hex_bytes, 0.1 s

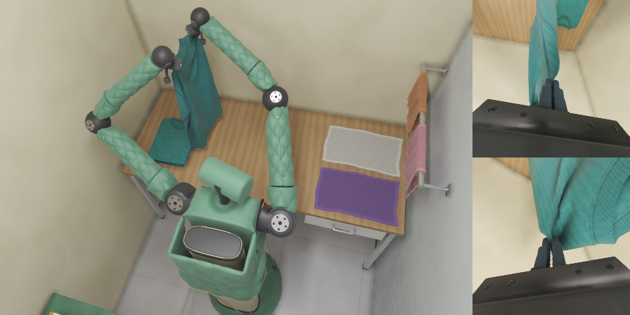R -315 1148 1484, -28 82 50, -87 0 -49, 6. L -404 1128 1236, -4 82 57, -96 -20 21, 2. Base. Camera 2698, -8 84 54, 100 10 0

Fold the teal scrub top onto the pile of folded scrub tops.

80F7FF812800800800F0780C800816800800800FEF800800800
